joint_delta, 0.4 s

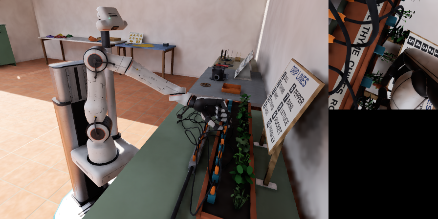R joints -49 -2 123 -119 38 35, 588 342 967, 88 -34 -34, 37 93 0, 0, tips 24 53 155, 26 78 157, 9 64 88, -14 61 80, -31 59 72. Torso joints 306. Base. Camera 882 -432 1420, -60 68 -43, 74 67 3

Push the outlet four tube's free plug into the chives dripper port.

R501505508469508532500t500505498i501495497m500500500r500500500l501500500 B500500500
